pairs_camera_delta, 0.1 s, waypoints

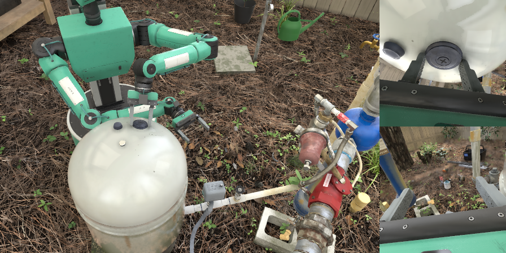R 35 33 1407, 64 64 -43, -77 47 -44, 110. L -191 -15 1186, -11 98 18, 97 6 23, 59. Camera 1731, 4 -66 -75

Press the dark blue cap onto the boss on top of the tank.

R: position x=+0 y=+0 z=+0 rotation rx=+0.1 ry=-0.3 rz=-0.4 | L: position x=+0 y=-19 z=-29 rotation rx=+0.5 ry=+0.1 rz=-0.2 grip=-7
